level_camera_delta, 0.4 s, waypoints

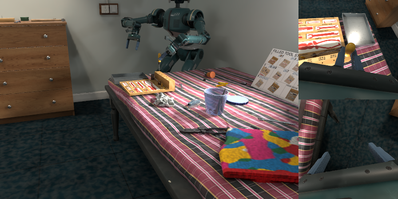R -158 397 2437, -22 94 -25, -75 0 66, 110. L 81 393 1952, -74 67 4, 7 2 100, 18. Base. Camera 575, 0 34 94, 100 0 0

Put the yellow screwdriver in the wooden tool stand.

R500500500 L500510500500500500482 B500500500
